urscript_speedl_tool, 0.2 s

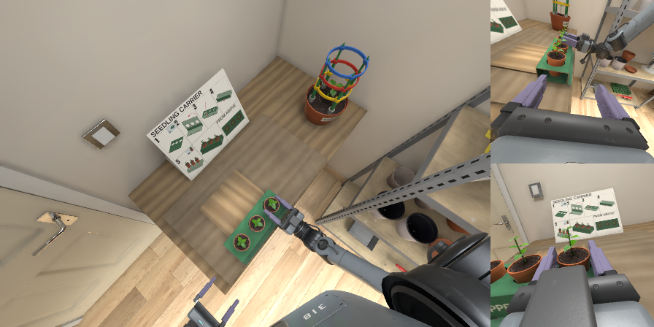R 109 856 156, -76 -13 64, 64 -1 77, 61. L -72 837 -142, 62 28 73, 76 -1 -64, 94. Base. Head -28 69. Camera 959, 0 93 36, 100 0 0

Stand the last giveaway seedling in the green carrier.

speedl(in_tool([-0.013, 0.001, -0.001, 0.00, 0.00, 0.00]), a=5) # right
rq_move(46) # right
speedl(in_tool([0.000, 0.000, 0.000, 0.00, 0.00, 0.00]), a=5) # left
rq_move(1) # left
set_base([0.000, 0.000, 0.00])
set_head([0.00, 0.00])
